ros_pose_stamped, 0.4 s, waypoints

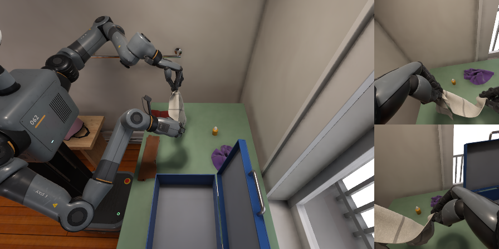R 596 72 211, 29 62 -73, 91 -42 0, 0, tips 16 40 124, 24 52 125, 6 50 126, -13 48 121. L 577 200 324, 13 -23 -96, -90 -44 -1, 0, tips 15 -37 124, 23 -44 123, 6 -51 125, -13 -47 121. Base. Camera 666 -450 825, -5 65 -76, 100 5 -2
right_pose: {position: {x: 0.5956, y: 0.0718, z: 0.2110}, orientation: {x: -0.784, y: -0.502, z: -0.309, w: 0.196}}
right_gripper: {position: 0.0000}
right_thumb: {thumb_x: 0.0160, thumb_y: 0.0400, thumb_z: 0.1243}
right_index: {index_x: 0.0239, index_y: 0.0520, index_z: 0.1252}
right_middle: {middle_x: 0.0056, middle_y: 0.0499, middle_z: 0.1258}
right_ring: {ring_x: -0.0126, ring_y: 0.0477, ring_z: 0.1212}
left_pose: {position: {x: 0.5768, y: 0.2003, z: 0.3237}, orientation: {x: 0.840, y: -0.525, z: 0.117, w: 0.066}}
left_gripper: {position: 0.0000}
left_thumb: {thumb_x: 0.0148, thumb_y: -0.0372, thumb_z: 0.1241}
left_index: {index_x: 0.0232, index_y: -0.0439, index_z: 0.1225}
left_middle: {middle_x: 0.0056, middle_y: -0.0507, middle_z: 0.1252}
left_ring: {ring_x: -0.0126, ring_y: -0.0471, ring_z: 0.1212}
base: {forward: 0.0000, left: 0.0000, turn_left: 0.000}

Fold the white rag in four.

right_pose: {position: {x: 0.5811, y: 0.0564, z: 0.2294}, orientation: {x: -0.777, y: -0.556, z: -0.239, w: 0.174}}
right_gripper: {position: 0.0001}
right_thumb: {thumb_x: 0.0187, thumb_y: 0.0589, thumb_z: 0.1170}
right_index: {index_x: 0.0229, index_y: 0.0397, index_z: 0.1201}
right_middle: {middle_x: 0.0056, middle_y: 0.0420, middle_z: 0.1217}
right_ring: {ring_x: -0.0131, ring_y: 0.0481, ring_z: 0.1212}
left_pose: {position: {x: 0.5647, y: 0.2031, z: 0.3167}, orientation: {x: 0.812, y: -0.570, z: 0.105, w: 0.067}}
left_thumb: {thumb_x: 0.0191, thumb_y: -0.0582, thumb_z: 0.1165}
left_index: {index_x: 0.0227, index_y: -0.0367, index_z: 0.1197}
left_middle: {middle_x: 0.0056, middle_y: -0.0442, middle_z: 0.1216}
left_ring: {ring_x: -0.0122, ring_y: -0.0471, ring_z: 0.1212}
